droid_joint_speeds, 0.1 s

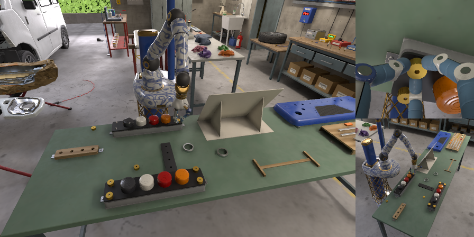R joints -49 31 -33 123 24 35 101, 409 119 68, -2 -6 -100, -20 -98 6, 19, tips 0 -14 145, 16 9 146, -16 11 147. Torso joints 585. Base. Camera 1300 -69 700, -81 16 -57, 19 98 1

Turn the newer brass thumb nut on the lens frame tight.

[-0.06, -0.07, -0.01, 0.00, -0.14, 0.05, -0.10, 0.88, 0.000, -0.030, 0.010, 0.033, 0.013, 0.003, -0.049, 0.033, 0.020, 0.000, 0.000, 0.000, 0.00]
